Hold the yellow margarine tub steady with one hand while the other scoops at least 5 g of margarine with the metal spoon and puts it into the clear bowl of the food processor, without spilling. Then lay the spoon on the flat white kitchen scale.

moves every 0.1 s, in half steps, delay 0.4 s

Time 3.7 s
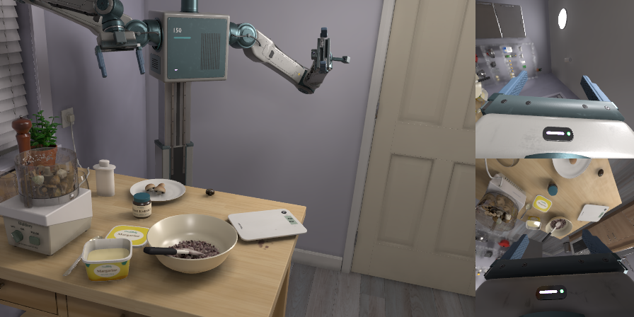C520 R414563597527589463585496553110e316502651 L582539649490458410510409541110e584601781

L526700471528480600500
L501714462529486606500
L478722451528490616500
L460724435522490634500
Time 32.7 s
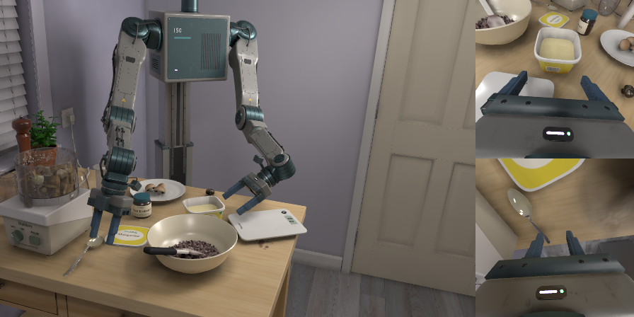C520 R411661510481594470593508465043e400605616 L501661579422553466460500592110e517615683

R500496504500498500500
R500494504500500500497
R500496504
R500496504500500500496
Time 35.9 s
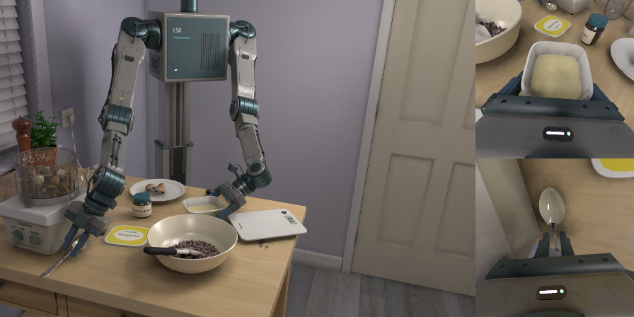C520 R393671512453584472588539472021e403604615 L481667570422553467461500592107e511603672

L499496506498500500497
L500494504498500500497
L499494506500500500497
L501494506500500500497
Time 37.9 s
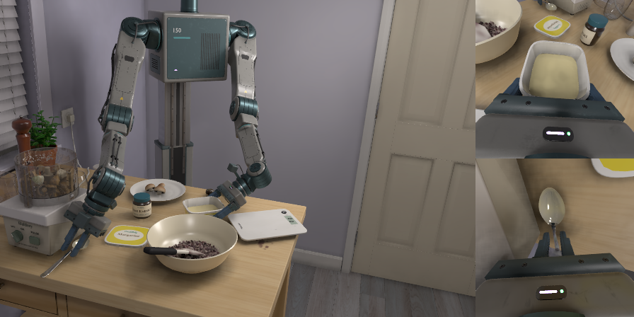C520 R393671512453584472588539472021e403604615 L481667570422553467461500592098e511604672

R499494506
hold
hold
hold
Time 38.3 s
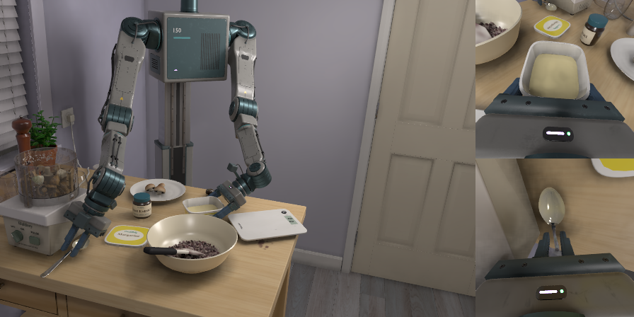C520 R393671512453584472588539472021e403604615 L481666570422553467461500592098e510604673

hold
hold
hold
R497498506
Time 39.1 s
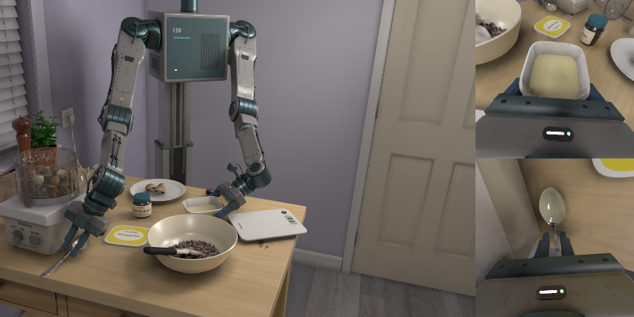C520 R392671512453584472588539472021e403604615 L481666570422553467461500592098e510604673

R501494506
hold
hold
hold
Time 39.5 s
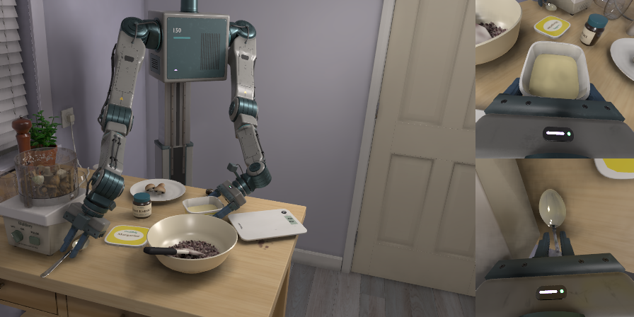C520 R392672512453584472588539472021e403604615 L481666570422553467461500592098e511604673

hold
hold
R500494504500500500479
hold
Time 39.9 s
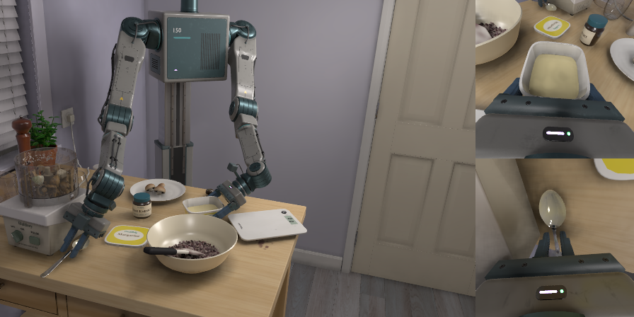C520 R392672512453584472588539472021e403604615 L481666570422552467461500592098e511604673

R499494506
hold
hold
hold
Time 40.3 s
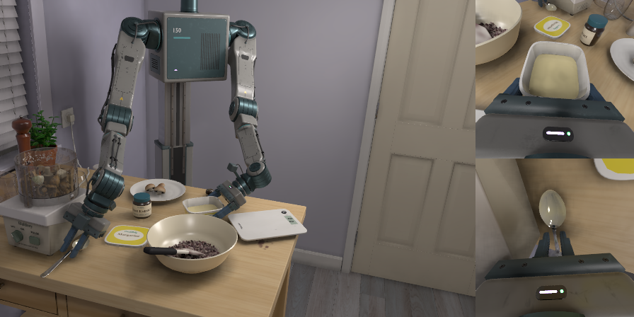C520 R392672512453584472588539472021e403604615 L481666570422552467461500592098e511604673

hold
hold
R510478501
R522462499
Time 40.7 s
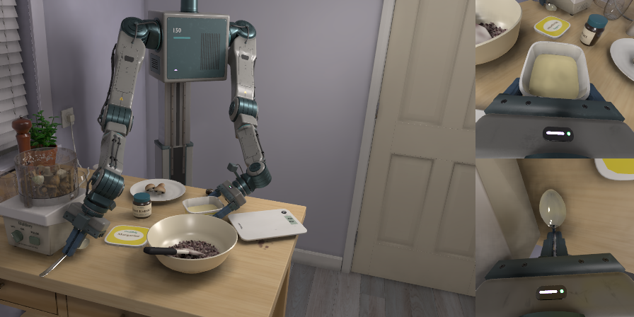C520 R392672512453584472588539472005e402604615 L481666570422552467461500592098e511604673

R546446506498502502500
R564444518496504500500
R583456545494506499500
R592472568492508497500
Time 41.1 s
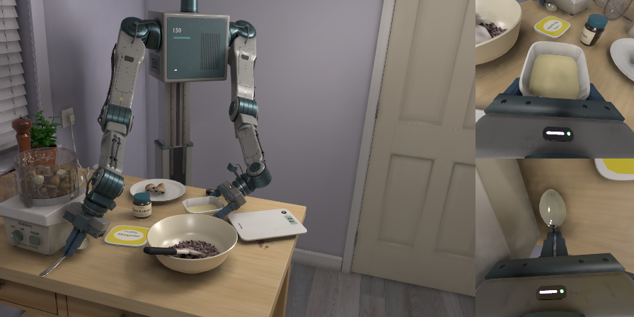C520 R393669512454584472588539472005e403604615 L481666570422552467461500592098e511604673

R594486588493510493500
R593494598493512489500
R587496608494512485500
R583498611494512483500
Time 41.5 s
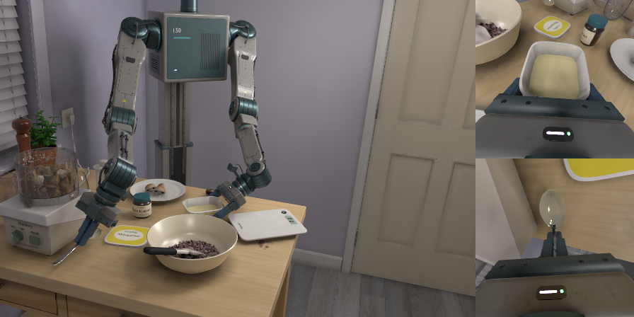C520 R406662517453583471587538468005e407611621 L481666570422552467461500592098e511604673

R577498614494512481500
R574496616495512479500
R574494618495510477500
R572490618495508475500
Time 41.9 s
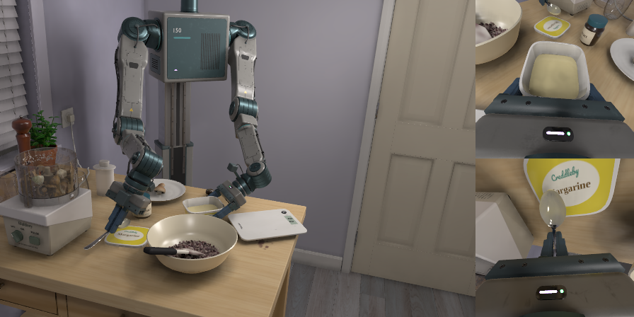C520 R421662532457585470587530461005e410623635 L481666570422552467461500592098e511604673

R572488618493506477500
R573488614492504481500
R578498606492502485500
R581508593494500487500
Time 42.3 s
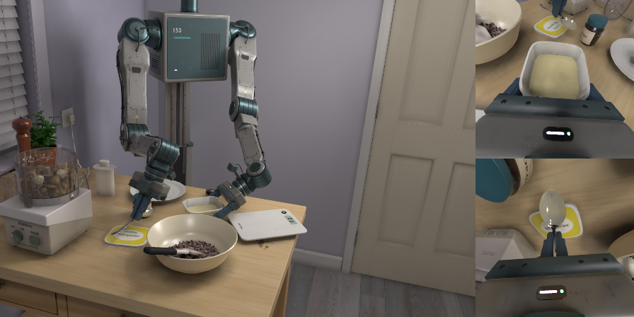C520 R435661555468590469588515454005e412632651 L481666570422552467461500592098e511604673

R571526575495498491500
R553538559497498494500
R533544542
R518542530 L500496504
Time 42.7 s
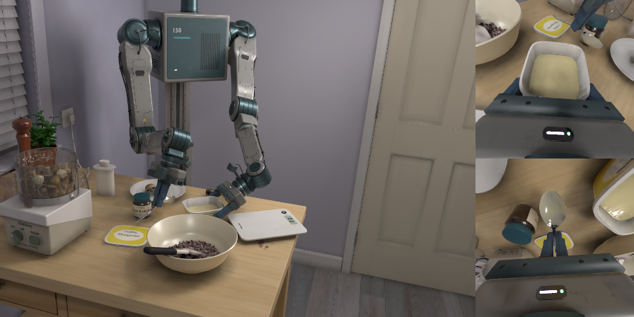C520 R447660572476591465588505453005e420637669 L481666570422553467461500592098e511604673

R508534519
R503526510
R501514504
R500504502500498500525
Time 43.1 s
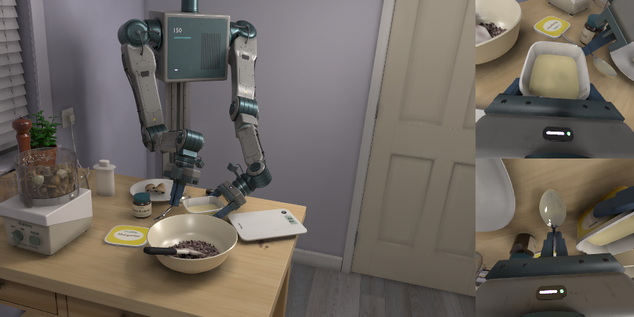C520 R456667581480591463588501453005e426639680 L481666571422552467461500592098e511604673

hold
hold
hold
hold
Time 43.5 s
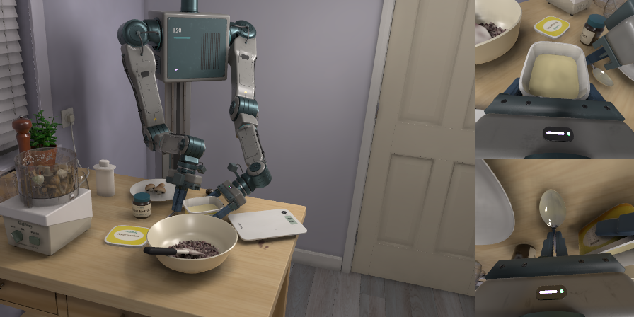C520 R457672583480591463589501453005e425639682 L481666570422552467461500592098e511604672

R500498502
hold
hold
R500498502502500498500
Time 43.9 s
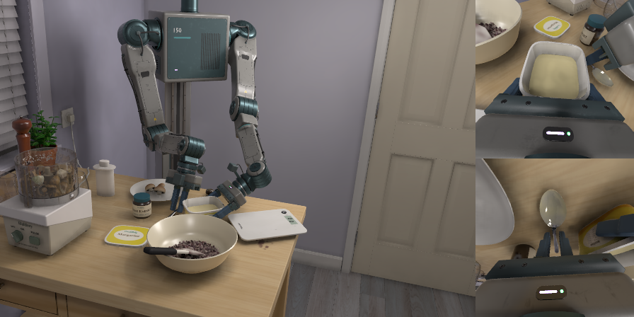C520 R457672583480591463589501454030e425639682 L481666570421552467461500592098e511604672

R500498500511502493500
R499498496522502489500
R495500491539500481500
R493500489552500472500
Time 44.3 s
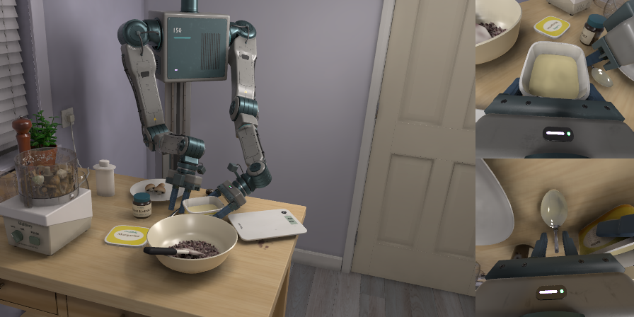C520 R457672583480591464589501454030e425639681 L481666570421552467461500592098e511604672

R490498487562500467500
R490494487567500464500
R490492487571500462500
R492490487571500462500
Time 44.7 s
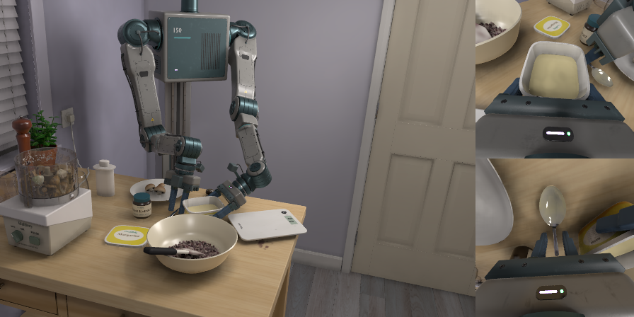C520 R457673582488597479589501454030e419638669 L481666571422552467461500592098e511604672

R492490487567500466500
R493488489558502469500
R495490491545502475500
R497490496532502482500
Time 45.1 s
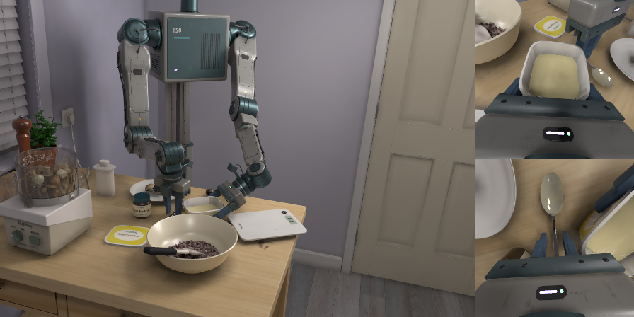C520 R455673579509598519589501454030e409630647 L481667570422552467461500592098e511604673

R498492500517500490500
R498494502507500495500
hold
hold
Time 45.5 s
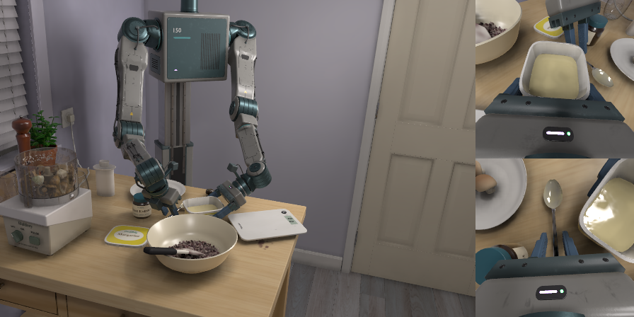C520 R454672576525583550589501454030e407621633 L481667570421552467461500592098e511604673

hold
hold
hold
R502498502
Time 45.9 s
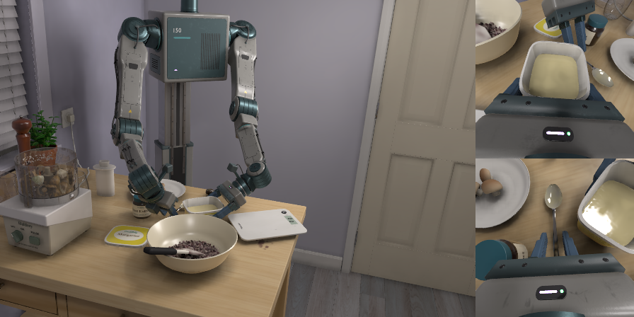C520 R453671576528579555589500454030e407620632 L481667570422552467461500592098e511604673

R502500502
hold
hold
R501496504
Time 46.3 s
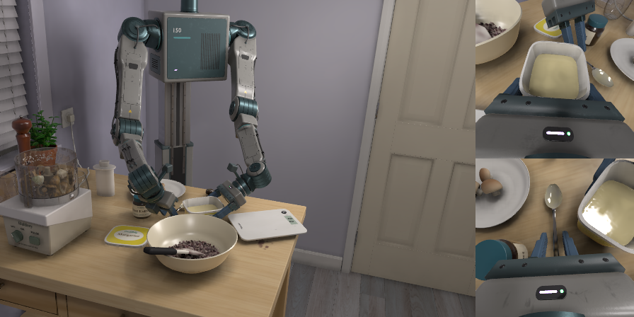C520 R453671576528579555589500454030e407620632 L481667570422552467461500592098e511604673

hold
hold
hold
hold
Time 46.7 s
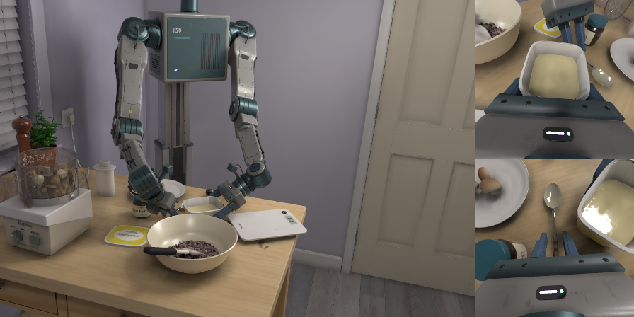C520 R453672576528579555589500454030e407620631 L481667570422552467461500592098e511604673

hold
hold
hold
hold
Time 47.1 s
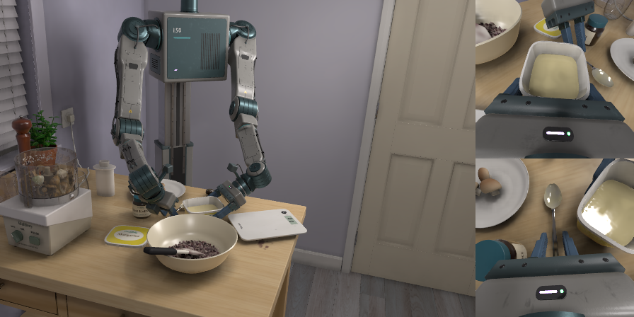C520 R453672576528579555589500454030e407620632 L481667570422552467461500592098e511604673

R501498504500502500500
R503500506500504500500
R503504508500506500500
R503506506
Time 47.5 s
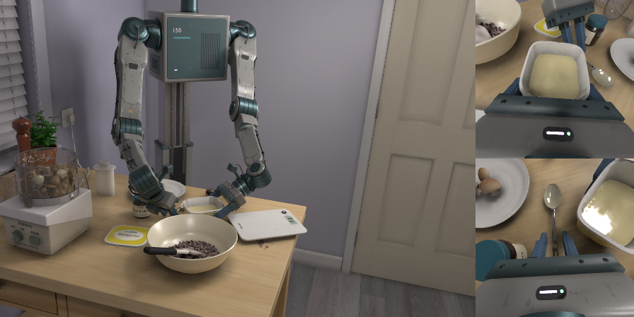C520 R453672576528579555589500454030e407620632 L481667570422552467461500592098e511604673

R501508504
R502508502
R500496504
hold
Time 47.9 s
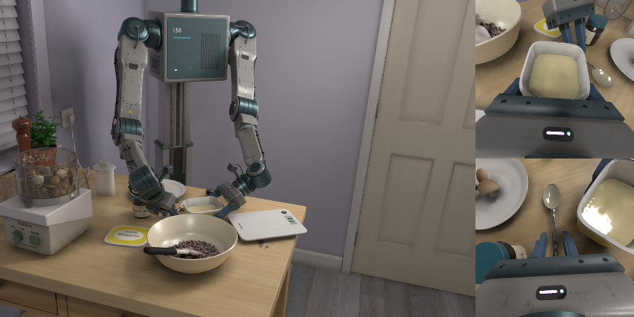C520 R454673577530579554588500452030e407621632 L481667570422552467461500592098e511604673

hold
R502496502
hold
hold
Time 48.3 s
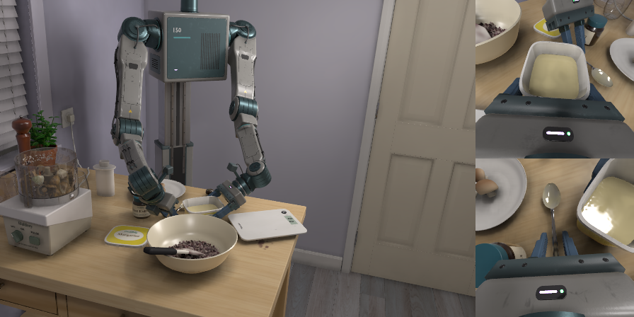C520 R454673577530579554587500451030e407621632 L481666571422552467461500592098e511604673

hold
R502494502500500500470
hold
hold
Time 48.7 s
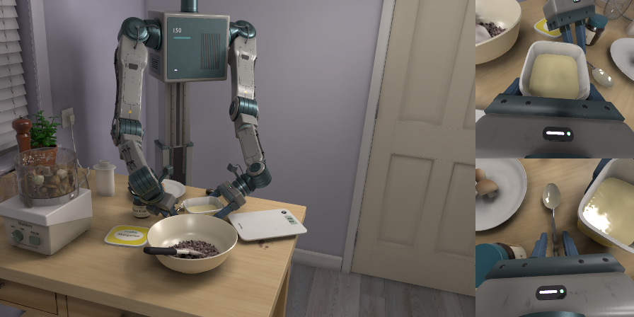C520 R454673577530579554587500451030e407621632 L481667570422553467461500592098e511604673

hold
hold
hold
hold
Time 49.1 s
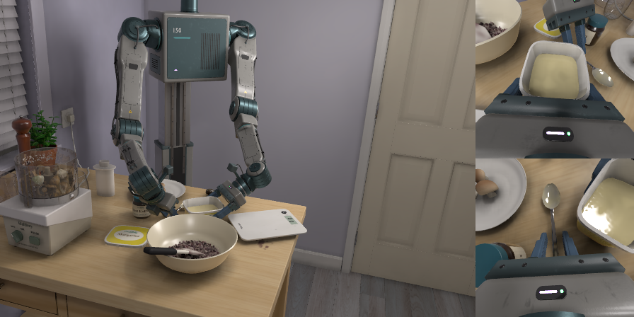C520 R454673576530579554587500451030e407621632 L481667570422552467461500592098e511604673

hold
hold
hold
hold
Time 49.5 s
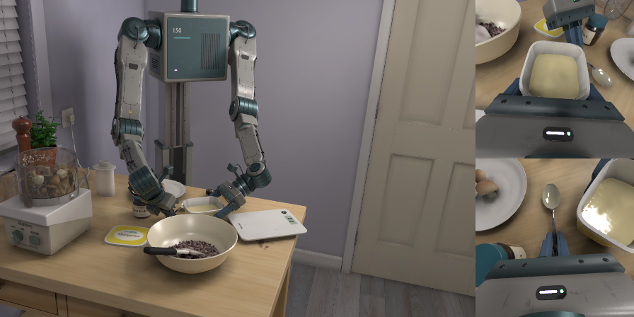C520 R454673576530579554587500451008e407621632 L481667570422553467461500592098e511604673

R500476502494500497500
R498452500489500495500
R483426492479504491500
R466406484471508488500
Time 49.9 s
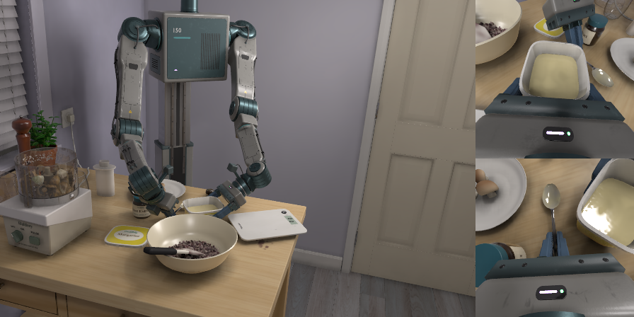C520 R454673576530579554587500451008e407621632 L481667570422553467461500592098e511604673

R445390473463512489500
R431378467457516493500
R432372459449522506500
R446370449445532517500
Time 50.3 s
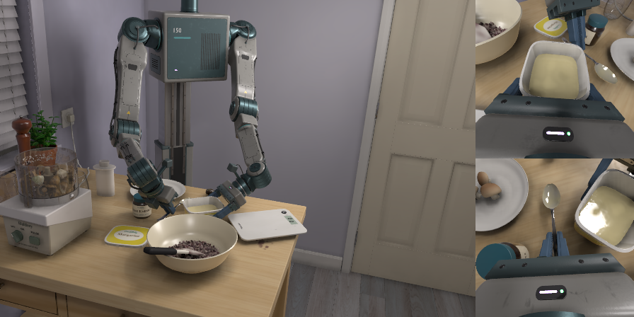C520 R453665575533582547586493450008e400623635 L481667570422552467461500592098e511604673

R486382436448548526500
R525404429454560529500
R555448448464562528500
R565488476473556525500
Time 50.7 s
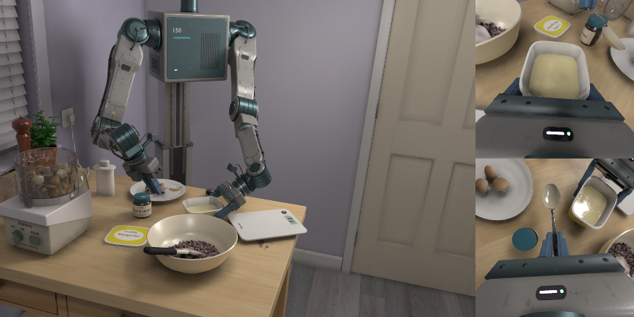C520 R441644568538591518581477445008e383622636 L481667570422553467461500592098e511604673

R560522505479542526500
R550538520482528528500 L499494506
R543546527486516529500
R541546527489510527500
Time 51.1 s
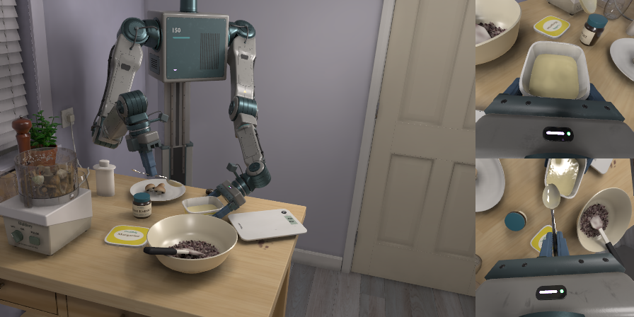C520 R445630557522596483563473427008e398624636 L481667570422552467461500592098e511604673

R534544522491506521500
R526538517
R519536512
R513534508502500500500
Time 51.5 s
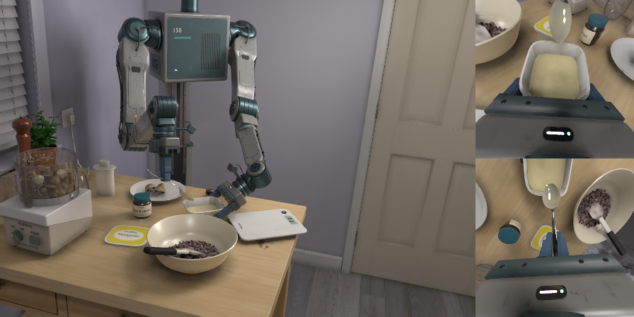C520 R454638560500595470554475420008e417629647 L481667570422553467461500592098e511604673

R511532505504498497500
R512530503505498495500
R514526504507498491500
R514520502511496489500
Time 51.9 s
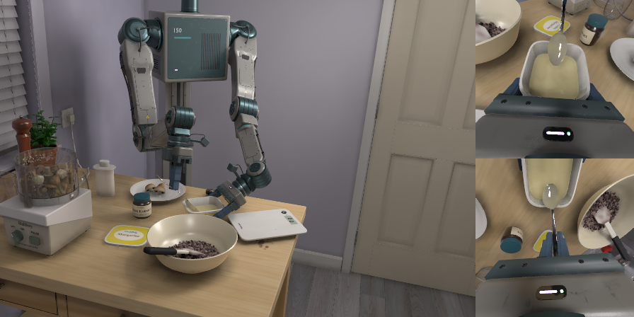C520 R458644562494595468554476419008e422631652 L481667570422552467461500592098e511604673

R516516500516496486500
R516514498518496484500
R518514500520496482500
R518512500523496481500
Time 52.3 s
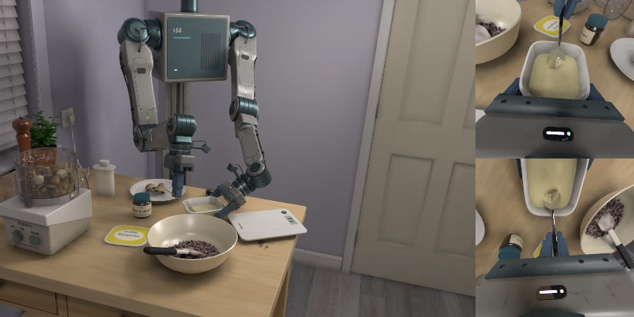C520 R461650562499596473554478419008e421631652 L481667570422552467461500592098e511604673

R518510502525498479500
R516506502525498475500
R510502501523498475500
R504498500522498472500
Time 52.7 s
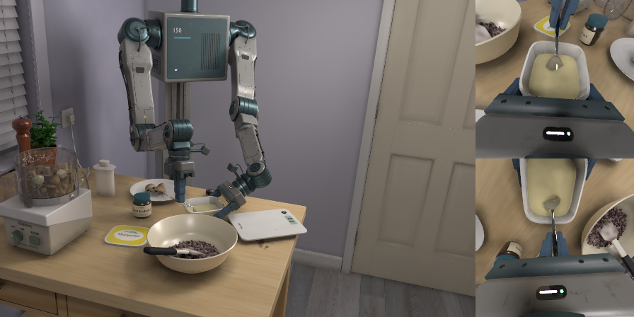C520 R464654561509598485554482418008e419628646 L481667570422552467461500592098e511604673

R500494500522498472500
R500492500520498472500
R500490500520498472500
R498490500520498470500
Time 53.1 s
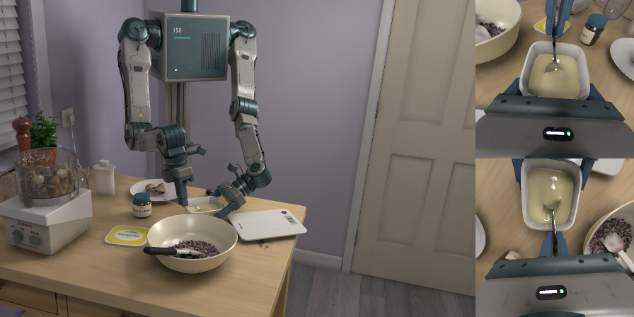C520 R466655561522598498553486416009e414626640 L481667570422552467461500592098e511604673

R496490500522498470500
R496488500522498468500
R496484500518498472500
R496478500515498476500
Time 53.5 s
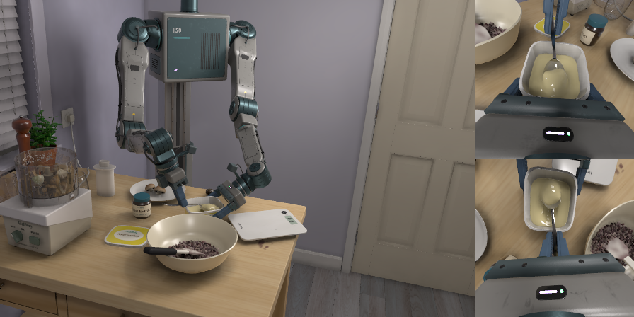C520 R466655561538592510552488416008e407623635 L481667570422552467461500592098e511604673

R496468500512498481500
R496456501512500485500
R496444501509502489500
R496438503509502491500
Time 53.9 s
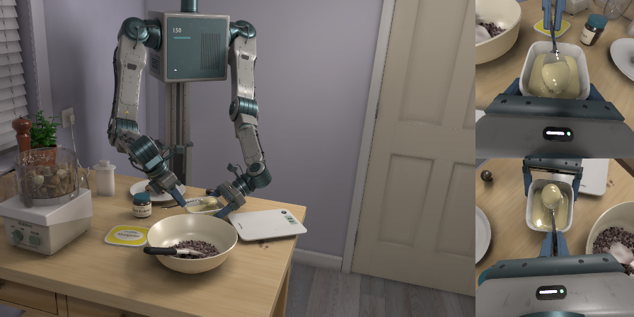C520 R465653560553582522551489415008e402620632 L481667570421552467461500592098e511604673

R498440504507500493500
R498450504505500495500
R498466504504500497500
R500482502
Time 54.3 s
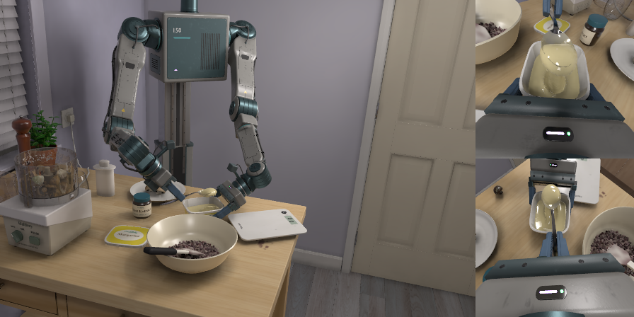C520 R464644559561574527550491414008e399618629 L481667570421552467461500592098e511604673

hold
hold
R501496504
hold
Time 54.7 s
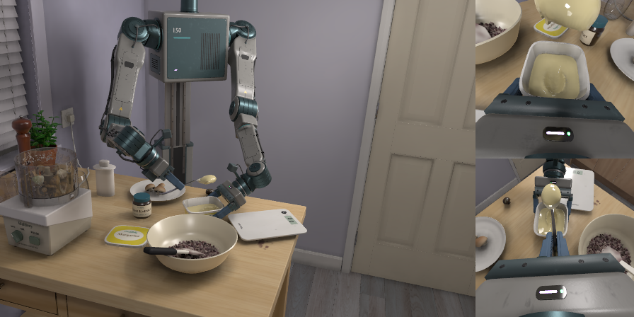C520 R463638559563572529550492414008e398616627 L481667570422552467461500592098e511604673

hold
hold
R499496506
hold
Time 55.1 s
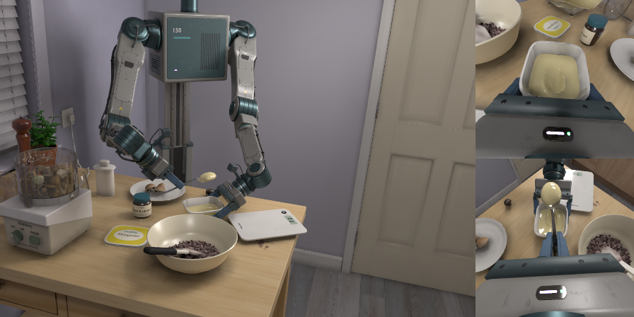C520 R463638559563572530550492414008e398616627 L481667570421552467461500592098e511604673

hold
hold
R490486501500512502500
R478474495501526506500
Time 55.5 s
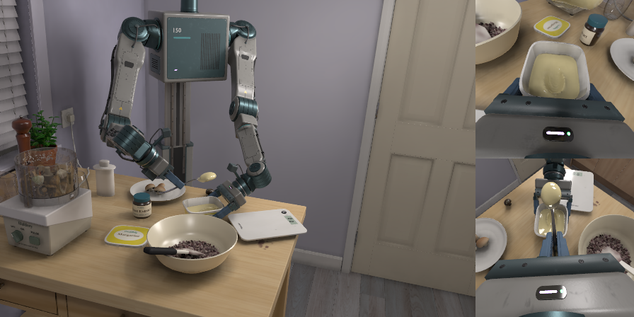C520 R463638559563572530550492414009e398617627 L481667570422552467461500592098e511604673

R459460491503546510500
R443448489504560513500
R431438489504576513500
R424434493504586515500
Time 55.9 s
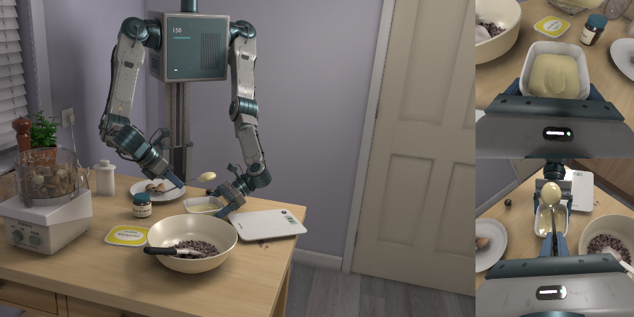C520 R462636559563573526544493410009e395617628 L481667570421552467461500592098e511604673

R420434496502592512500
R419436500501594512500
R419438504497594510500
R417440506495594507500
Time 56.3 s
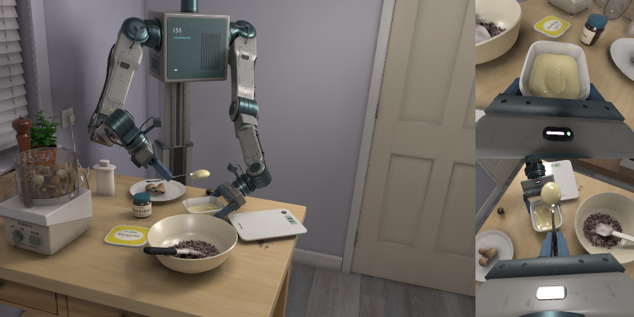C520 R452628557563577504510497400009e380618632 L481667570422552467461500592098e511604673

R412442509492594503500
R408444513488594502500
R403446516484594502500
R397448519481594504500
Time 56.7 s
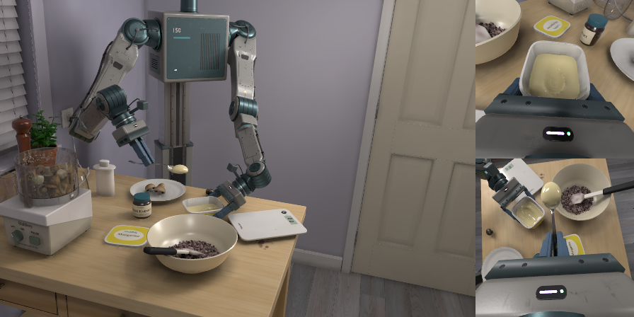C520 R437618556549582470454496411009e363616638 L481667570422552467461500592098e511604673

R386454522479594507500
R376460525476592515500
R363470529476584531500
R357482535482574550500
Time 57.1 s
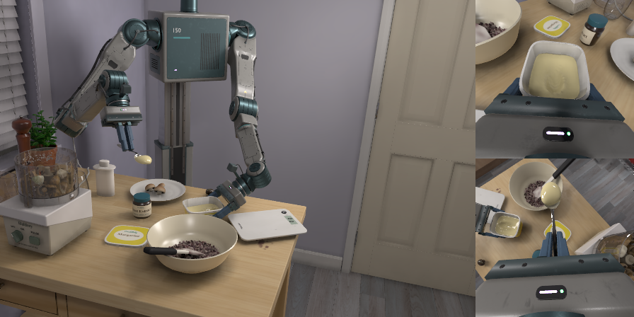C520 R421609558522579443413489452009e352613642 L481667570422552467461500592098e511604673

R369496536496558568500
R389506535510544582500
R422510529523534590500
R451508524532528597500
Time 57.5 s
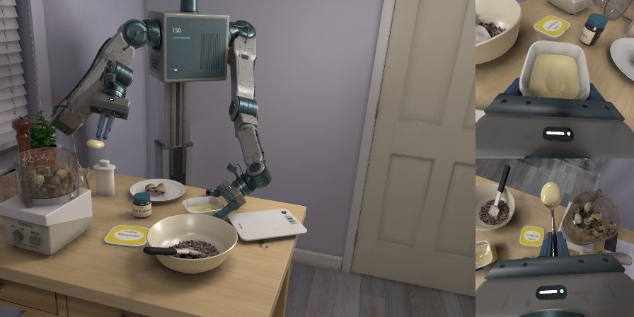C520 R398602562478569431403474505009e351615646 L481667570422552467461500592098e511604673

R482500516540528602500
R505492511545528608500
R520482504555524612500
R526474499565520611500
